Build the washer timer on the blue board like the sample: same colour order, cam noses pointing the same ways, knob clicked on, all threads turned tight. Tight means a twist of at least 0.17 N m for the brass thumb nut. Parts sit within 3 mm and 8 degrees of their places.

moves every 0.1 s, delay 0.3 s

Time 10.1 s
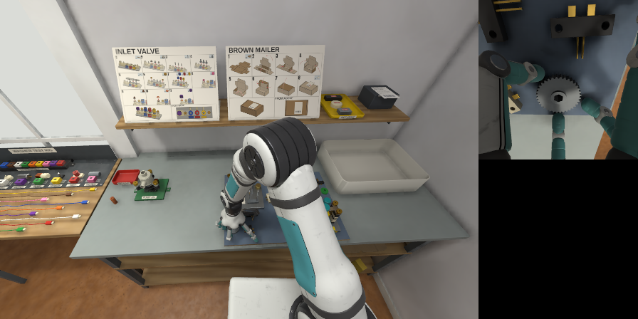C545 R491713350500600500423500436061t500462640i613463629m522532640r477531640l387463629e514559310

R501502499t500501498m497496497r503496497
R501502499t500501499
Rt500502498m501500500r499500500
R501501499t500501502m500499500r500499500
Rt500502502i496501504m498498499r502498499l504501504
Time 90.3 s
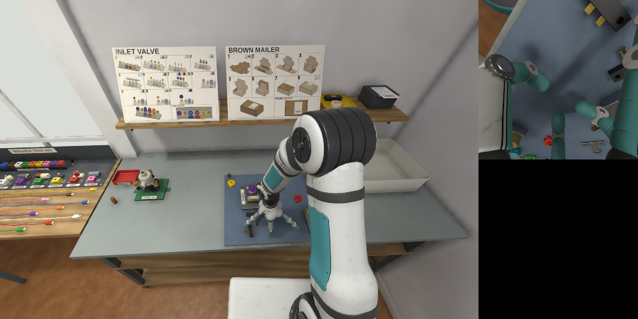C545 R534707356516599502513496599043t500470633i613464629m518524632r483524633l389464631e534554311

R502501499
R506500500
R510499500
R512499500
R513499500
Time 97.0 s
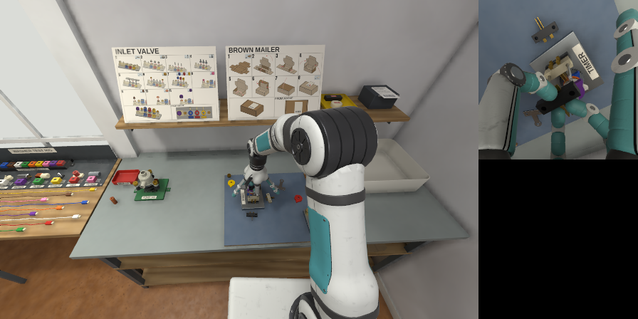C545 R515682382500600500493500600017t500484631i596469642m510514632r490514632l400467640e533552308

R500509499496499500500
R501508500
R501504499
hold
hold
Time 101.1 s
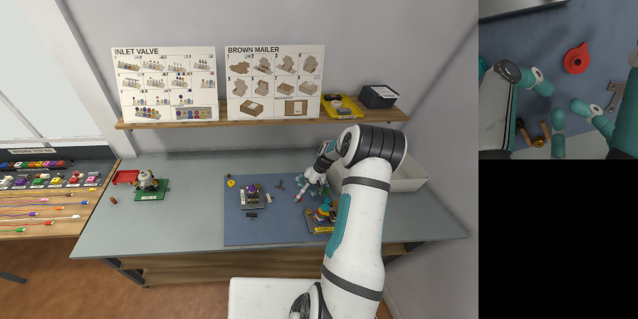C545 R583703396485599497453495588028t500478632i613464629m513518632r487518632l387464629e568572326

hold
hold
hold
R499499499
hold
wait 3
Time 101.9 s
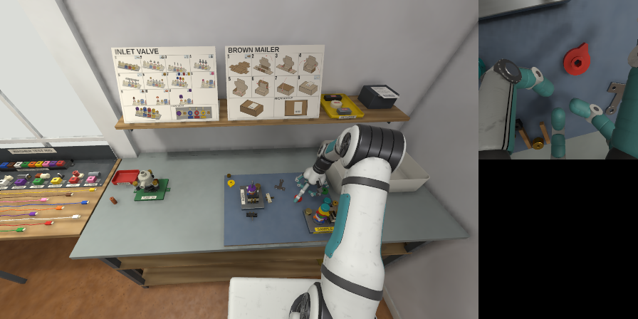C545 R583704396485599497453495588028t500478632i613464629m513518632r487518632l387464629e568573326

R499499499
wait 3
R501499506500506500500
R501499514500513500500
R501499519500521500500
R501499521500525500500
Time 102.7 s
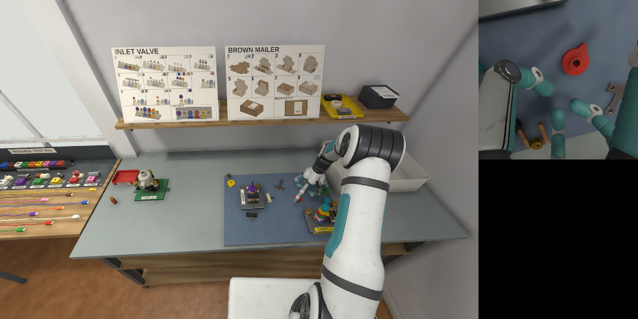C545 R583704396485599497453495588028t500478632i613464629m513518632r487518632l387464629e568573327

R501499518500521500500
R501499514501515500500
R500499507501508500500
hold
R500499499
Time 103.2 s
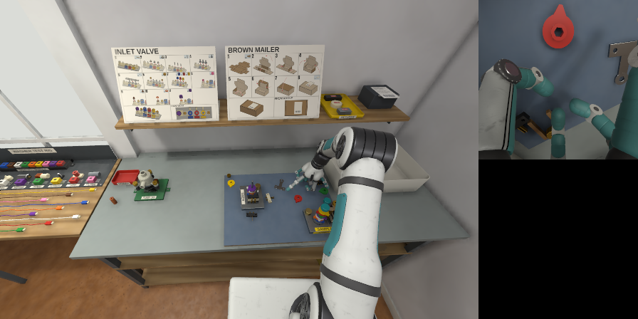C545 R583703406485599502486496599028t500478632i613464629m513518632r487518632l387464629e568577329

hold
hold
hold
R501507499
R501514500
R500515500
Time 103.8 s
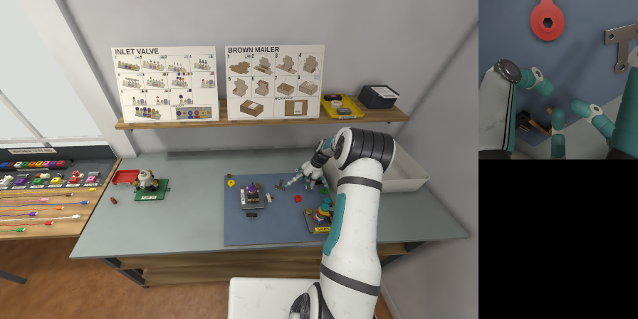C545 R583704408485599504493495600028t500478632i613464629m513518632r487518632l387464629e568578330

R500512499
R499506499
R498502499
R495501500
R491501501
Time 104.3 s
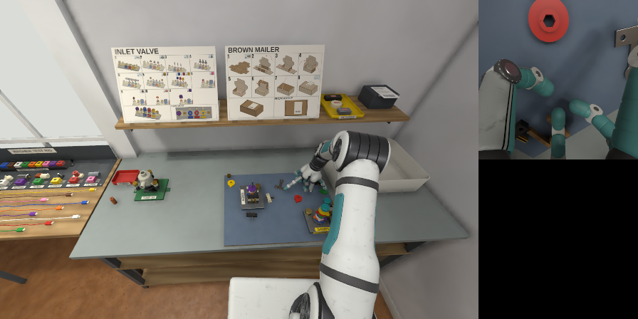C545 R583710408486599504493495600028t500478632i613464629m513518632r487518632l386463628e568581332

R487500503l502501502
R485500504l503501503
R485499504l504501504
R485499503l505501505
R484499504
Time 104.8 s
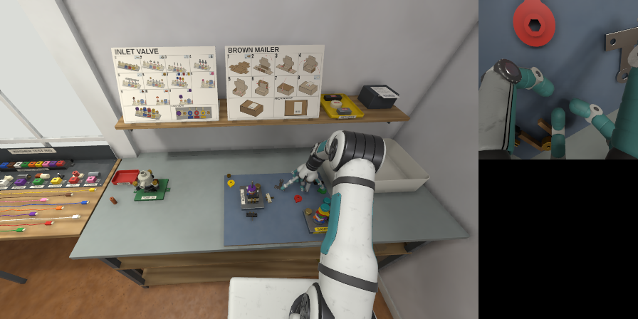C545 R579710410486599504493495600028t500478632i613464629m513518632r487518632l385463627e567582333

R485500504
R485500504l505502505
R485500504
R485500504
R485500504
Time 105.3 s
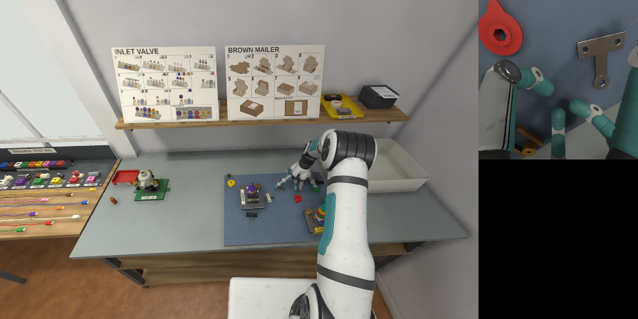C545 R571710412486599504493495600028t500478632i613464629m513518632r487518632l386462628e563582334

R486500503
R488500503l505502504
R493499502
hold
R500500499
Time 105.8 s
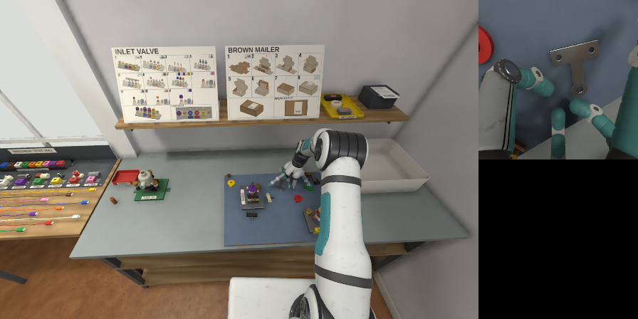C545 R563710414486599504493495600028t500478632i613464629m513518632r487518632l386463628e559582335

Rl505502505
R502499498t500498500m501502500r499502500
R507495497500500501500t500494500m503505500r497505500
R515491496499501500500t500491500m505507500r495507500l504502504
R531493492499502497500t500492501m505507501r495507501
R545496489498504493500t500495501r496505501l498499498
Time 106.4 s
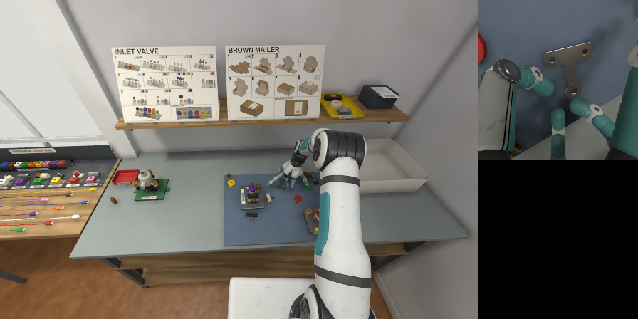C545 R563709414486599503493496600032t500476632i613464629m514519632r486519632l389464631e558582335

R550499487498505492500l496498497
R546499488498505492500
R536500491499503494500l498499498
R524501494499502496500
R512501496
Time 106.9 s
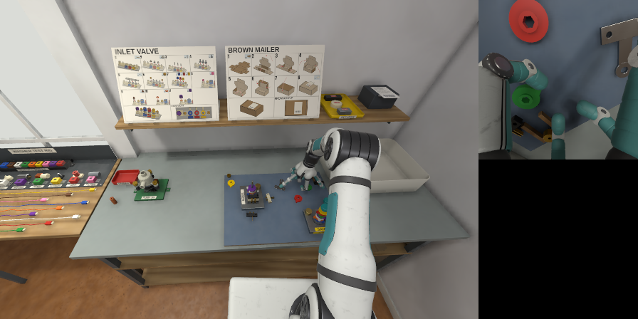C545 R582708410495600501498499600048t500468633i613464629m519526633r481526633l388464630e564581333

Rl498499498
hold
hold
R501506499501503500500l499500499
R501513499501505500500
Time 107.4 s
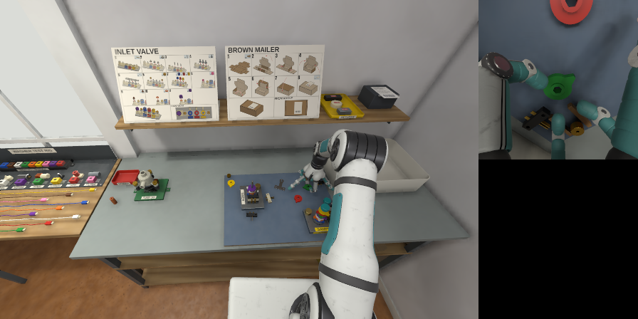C545 R591708408500600500501500600048t500468633i613464629m519526633r481526633l389464631e567581332

R501516499
R500513500
R500507499l498499498
hold
hold
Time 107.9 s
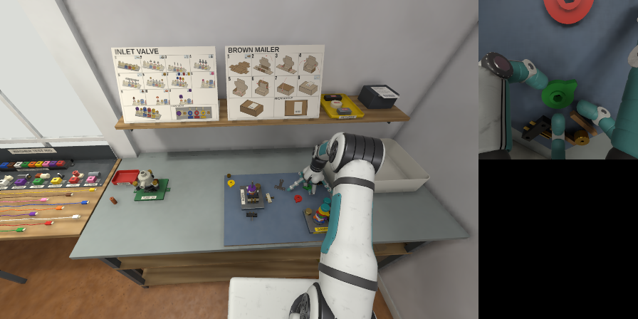C545 R591714408500600500506500600048t500468633i613464629m519526633r481526633l389464631e568584333

Rt500501500m499499500r501499500l499500499
Rt500505500m497496500r503496500
Rt500508500
Rt500508500m497495500r503496500
Rm497495500r503495500
Rt500502499m499499499r501499499
